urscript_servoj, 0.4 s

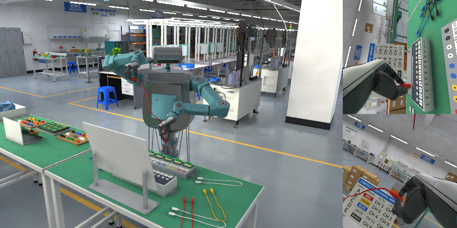R joints 125 21 -88 97 58 -81 94, 560 -28 568, 47 21 -86, 88 -21 43, 0, tips 18 35 107, 19 56 108, 6 45 63. L joints 62 48 -72 120 24 -64 15, 519 169 222, 48 31 -82, -63 77 -8, 0, tips 15 -35 124, 16 -55 126, 6 -45 63. Torso joints 381. Base. Camera 1931 724 832, -90 -33 -28, -35 94 1
servoj([2.1839, 0.3749, -1.5439, 1.6939, 1.0134, -1.4128, 1.6424]) # right
rq_move(254) # right
set_thumb([0.018, 0.035, 0.107]) # right
set_index([0.019, 0.056, 0.108]) # right
set_middle([0.006, 0.045, 0.063]) # right
servoj([1.0791, 0.8376, -1.2529, 2.1022, 0.4186, -1.1191, 0.2685]) # left
rq_move(255) # left
set_thumb([0.015, -0.035, 0.124]) # left
set_index([0.016, -0.055, 0.126]) # left
set_middle([0.006, -0.045, 0.063]) # left
set_torso([0.381])
set_base([0.000, 0.000, 0.0000])

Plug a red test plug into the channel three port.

servoj([2.1170, 0.3816, -1.5018, 1.6191, 1.1195, -1.3913, 1.6307]) # right
rq_move(255) # right
set_thumb([0.021, 0.052, 0.096]) # right
set_index([0.023, 0.039, 0.095]) # right
servoj([1.1012, 0.7724, -1.2527, 1.9046, 0.4596, -1.0079, 0.1872]) # left
rq_move(254) # left
set_thumb([0.019, -0.061, 0.114]) # left
set_index([0.021, -0.031, 0.114]) # left
